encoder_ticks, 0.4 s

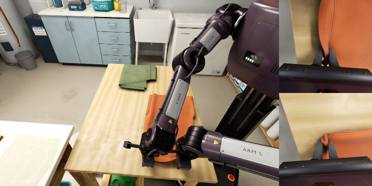R joints 75 -13 -131 27 -70 23 -8, 550 -66 817, -11 -17 -98, -55 -81 21, 14. L joints 69 18 -102 78 -63 -5 115, 433 12 817, -12 -18 -98, -55 -81 21, 15. Torso joints 808. Base. Camera 740 181 1505, -37 -64 -68, -87 50 1
2903,1897,553,2358,1253,2311,1957,14,2837,2249,890,2940,1334,1993,3354,15,808,0,0,2048

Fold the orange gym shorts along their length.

2911,1920,571,2394,1254,2289,1962,5,2835,2242,890,2942,1331,1986,3363,9,808,0,0,2048
